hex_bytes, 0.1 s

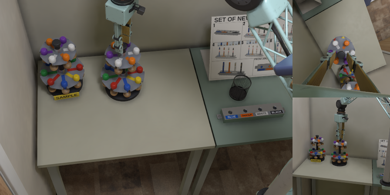R -41 1213 1101, 0 100 0, -43 0 -90, 50. Camera 2296, 4 82 57, 100 -5 0

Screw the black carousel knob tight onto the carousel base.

80B81676B8037FD7EAB75
